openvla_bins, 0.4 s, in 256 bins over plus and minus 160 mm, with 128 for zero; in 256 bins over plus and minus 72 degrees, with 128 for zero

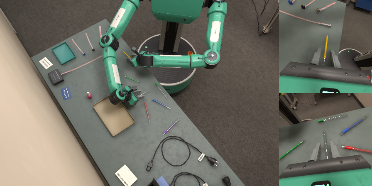R 7 6 1608, 64 -8 76, 54 76 -37, 30. L -57 -239 1728, -52 -21 83, 73 -62 30, 30. Camera 1472, 0 -44 -90

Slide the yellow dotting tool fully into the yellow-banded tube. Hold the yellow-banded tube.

132 128 135 128 128 128 69 127 129 134 128 128 128 69
